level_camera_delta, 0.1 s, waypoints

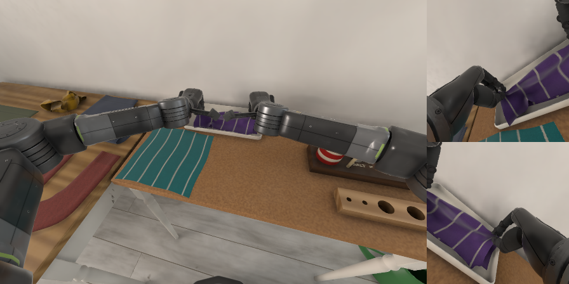R 128 391 504, 5 88 47, 6 -47 88, 0, tips 14 35 123, 22 46 124, 6 53 122, -10 43 56, -22 42 51. L -71 388 530, 4 88 47, -18 46 -87, 0, tips 19 -39 124, 28 -50 126, 5 -40 122, -10 -43 56, -22 -42 51. Base. Head 12 36. Camera 454, -3 73 68, 100 4 0

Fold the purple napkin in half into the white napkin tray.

R500503501500499500500t504523491i497488494m500495498r500499500l501499501 L501504501500500500500t499475488i491515494m500505495r500500500l500500500 B499500500 E500500
